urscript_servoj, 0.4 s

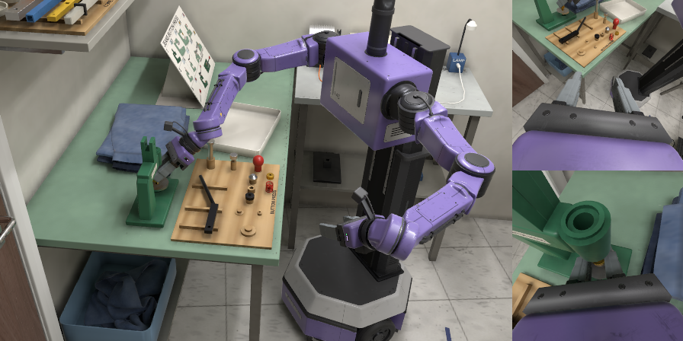R joints 84 13 82 63 20 66 58, 748 -55 77, 78 -6 -62, -7 -100 1, 26. L joints 74 83 110 66 100 127 -141, 461 480 205, 8 -85 -52, -100 -7 -5, 57. Torso joints 687. Base. Camera 1045 1252 1027, -35 -74 -58, -91 42 3
servoj([1.4667, 0.2197, 1.4346, 1.1073, 0.3412, 1.1597, 1.0122]) # right
rq_move(184) # right
servoj([1.2992, 1.4464, 1.9223, 1.1553, 1.7410, 2.2204, -2.4688]) # left
rq_move(99) # left
set_torso([0.687])
set_base([0.000, 0.000, 0.0000])

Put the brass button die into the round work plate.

servoj([1.4471, 0.2125, 1.4298, 1.0914, 0.3316, 1.1409, 1.0278]) # right
rq_move(255) # right
servoj([1.2992, 1.4460, 1.9222, 1.1544, 1.7406, 2.2209, -2.4694]) # left
